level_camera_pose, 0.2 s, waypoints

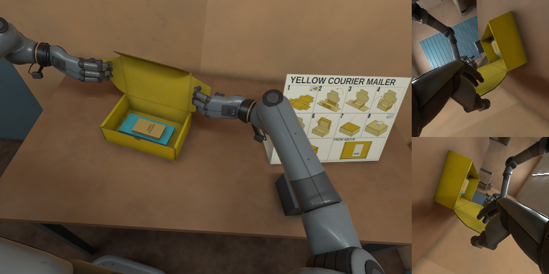R 62 479 510, -29 30 91, -95 0 -31, 45, tips 17 16 123, 26 78 125, 6 78 125, -15 77 121. L -276 478 605, 71 30 64, -67 -1 74, 45, tips 17 -16 124, 26 -78 125, 6 -77 125, -15 -78 121. Base. Camera 654, 9 80 60, 99 -11 0
R515620378471530591405500469045t500500500i500500500m500500500r500500500 L431619401571530564433499574045t500500500i500500500m500500500r500500500 B500500500

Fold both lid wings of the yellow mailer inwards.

R515620378471530591405500469046 L431619401570530564433499574045
